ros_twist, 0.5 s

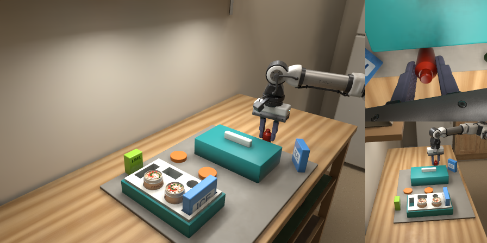R 654 -218 939, 0 0 -100, 98 21 0, 29. Base. Camera 229 606 1413, 64 -63 -43, -69 -72 1

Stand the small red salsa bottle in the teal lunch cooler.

twist: {linear: {x: 0.002, y: 0.077, z: 0.165}, angular: {x: 0.00, y: 0.00, z: 0.00}}
gripper: {position: 0.026}
cmd_vel: {linear: {x: 0.000, y: 0.000}, angular: {z: 0.000}}
